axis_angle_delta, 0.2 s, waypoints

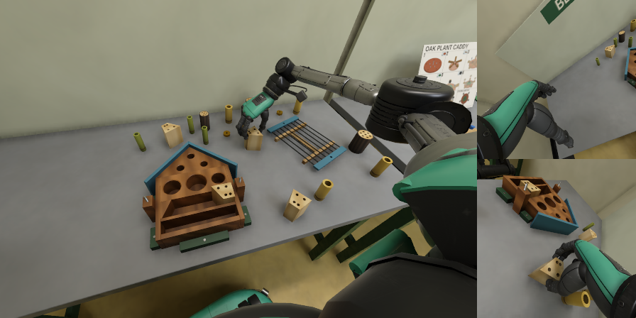R 543 -343 69, 1 1 -100, 2 100 1, 45, tips 15 18 125, 24 78 125, 6 78 125, -10 40 66, -21 39 59. L 410 331 396, 0 0 -100, -99 16 0, 96, tips 15 12 123, 21 -106 124, 4 -106 125, -13 -107 122, -28 -104 102. Base. Head -28 43. Camera 115 -39 503, 58 -34 -74, -46 -88 5

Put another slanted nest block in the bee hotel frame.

right position: 0.0 0.0 0.0; rotation: -0.98 0.18 0.00 0.5; gripper: 4.6; thumb: 0.0 0.0 0.0; index: 0.0 -0.1 0.0; middle: 0.0 -0.1 0.0; ring: 0.0 0.0 0.1; little: 0.1 0.0 0.0
left position: 0.0 0.0 0.0; rotation: 0.06 -0.43 0.90 0.3
base: 0.0 0.0 0.0
